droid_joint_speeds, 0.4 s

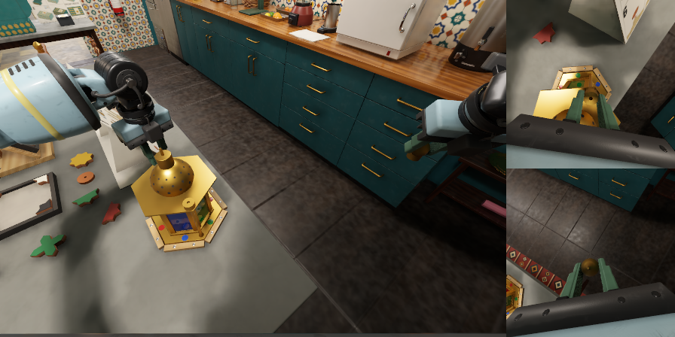R joints 145 67 -111 125 -100 79 67, 481 -327 283, 46 -7 -88, -17 -99 -1, 29. L joints 111 40 -86 85 -92 93 95, 566 243 177, 1 0 -100, 76 -65 0, 25. Torso joints 442. Base. Head 0 47. Camera 173 0 554, 68 0 -73, 0 -100 0

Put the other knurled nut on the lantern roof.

[0.00, 0.00, 0.00, 0.00, 0.00, 0.00, 0.00, 1.00, -0.02, 0.00, -0.01, -0.01, -0.01, -0.02, 0.00, 1.00, 0.000, 0.000, 0.000, 0.000, 0.00, 0.00]
